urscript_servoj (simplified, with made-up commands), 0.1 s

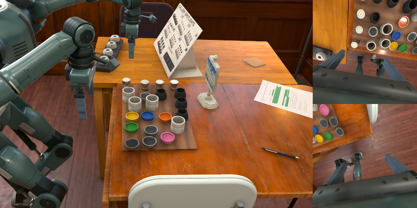R joints 109 67 -83 106 -75 111 -137, 400 -330 319, 1 0 -100, 0 -100 0, 110. L joints 101 38 -90 90 99 -97 52, 500 180 241, 0 0 -100, 0 -100 0, 110. Torso joints 338. Base. Camera 564 -1054 838, 4 81 -58, 100 -1 5
right: servoj([1.9106, 1.1649, -1.4457, 1.8580, -1.3115, 1.9382, -2.3916])
right: rq_move(0)
left: servoj([1.7636, 0.6599, -1.5743, 1.5660, 1.7239, -1.6858, 0.9151])
left: rq_move(0)
set_torso([0.338])
set_base([0.000, 0.000, 0.0000])

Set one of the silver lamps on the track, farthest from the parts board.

right: servoj([1.9111, 1.1650, -1.4455, 1.8587, -1.3107, 1.9391, -2.3907])
left: servoj([1.7641, 0.6617, -1.5741, 1.5692, 1.7235, -1.6852, 0.9167])
set_base([0.038, -0.008, -0.1031])
